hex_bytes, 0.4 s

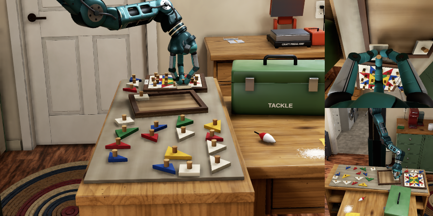R 55 433 1768, 0 100 0, -93 0 38, 8, tips 0 -12 152, 10 6 152, -11 6 152. Base. Camera 1407, -1 29 96, 100 3 0

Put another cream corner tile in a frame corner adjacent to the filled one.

7E17F68097FC8127FCFFF800800800800800800800800800800800800
